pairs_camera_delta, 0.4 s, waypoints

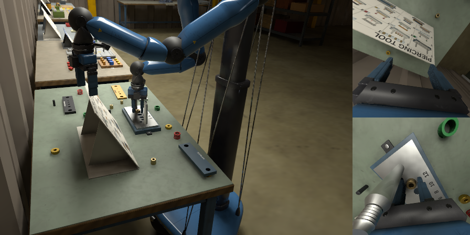R -202 -39 1518, -5 90 44, 100 5 2, 33. L -309 -105 998, -5 89 44, 61 38 -69, 94. Base. Camera 691, 5 -89 -44

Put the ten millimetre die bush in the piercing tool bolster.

R: position x=-3 y=-20 z=-24 rotation rx=+0.5 ry=+3.9 rz=+1.3 grip=-1 | L: position x=+0 y=+0 z=+0 | base forward=+0 left=+0 turn_left=+0.0
